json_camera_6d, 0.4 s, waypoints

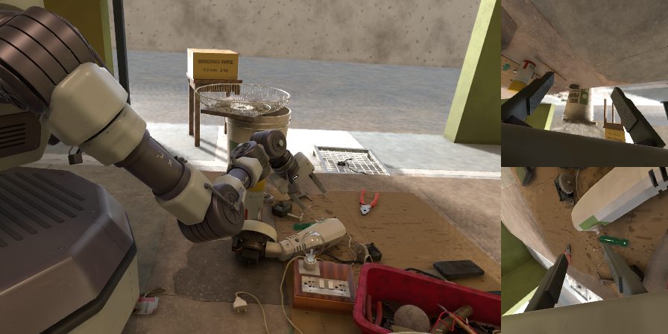R 176 88 998, 59 64 50, -76 64 8, 62. L -355 -13 992, 33 56 76, -76 -33 57, 104. Camera 588, 6 -92 -39
{"right": {"position": [0.176, 0.088, 0.998], "rotation": [0.268, 0.433, -0.860, -0.765, 0.639, 0.083], "gripper": 0.062}, "left": {"position": [-0.355, -0.013, 0.992], "rotation": [-0.566, 0.763, -0.312, -0.756, -0.330, 0.565], "gripper": 0.104}}

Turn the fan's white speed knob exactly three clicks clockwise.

{"right": {"position": [0.175, 0.070, 0.989], "rotation": [0.265, 0.432, -0.862, -0.765, 0.639, 0.084], "gripper": 0.062}, "left": {"position": [-0.356, -0.013, 0.992], "rotation": [-0.566, 0.763, -0.312, -0.756, -0.330, 0.565], "gripper": 0.104}}
